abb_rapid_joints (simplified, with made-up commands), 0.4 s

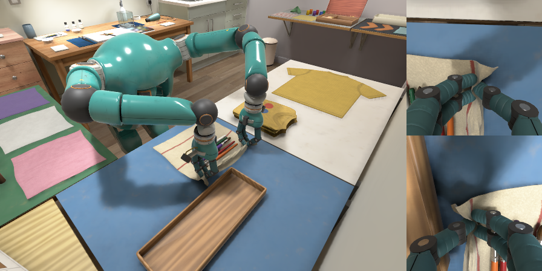R joints 128 55 -92 82 -76 81 53, 599 -127 26, 0 1 -100, -100 0 0, 0, tips 0 -7 145, 12 4 146, -12 5 146. L joints 136 49 -104 77 -67 75 52, 604 98 25, 0 0 -100, 100 1 0, 0, tips 0 8 145, 12 -4 146, -12 -4 146. Torso joints 309. Base. Camera 942 -475 576, -55 55 -63, 71 70 -1
T_ROB_R: MoveAbsJ [128.2,54.7,-91.9,82.0,-75.9,80.9,52.9], v10, fine, tool0;
T_ROB_R: g_MoveTo 0.0;
T_ROB_R: Set_thumb [0.0,-7.3,145.0];
T_ROB_R: Set_index [11.5,4.2,146.2];
T_ROB_R: Set_middle [-11.5,5.2,146.4];
T_ROB_L: MoveAbsJ [135.5,48.6,-103.6,77.4,-67.4,75.4,52.0], v10, fine, tool0;
T_ROB_L: g_MoveTo 0.0;
T_ROB_L: Set_thumb [0.0,7.5,145.3];
T_ROB_L: Set_index [11.5,-4.4,146.1];
T_ROB_L: Set_middle [-11.5,-4.1,146.2];
Set_torso [309.4];
Set_base [0.0,0.0,0.0];

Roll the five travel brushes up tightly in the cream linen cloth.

T_ROB_R: MoveAbsJ [130.5,57.5,-90.9,86.6,-74.8,83.0,55.4], v80, fine, tool0;
T_ROB_R: Set_thumb [0.0,13.0,134.1];
T_ROB_R: Set_index [11.5,-11.6,138.3];
T_ROB_R: Set_middle [-11.5,-11.5,138.4];
T_ROB_L: MoveAbsJ [139.2,51.0,-104.4,81.9,-65.8,76.3,54.2], v80, fine, tool0;
T_ROB_L: g_MoveTo 0.3;
T_ROB_L: Set_thumb [0.0,-14.2,133.8];
T_ROB_L: Set_index [11.5,11.5,138.7];
T_ROB_L: Set_middle [-11.5,12.0,138.7];
Set_base [-0.1,0.0,0.0];
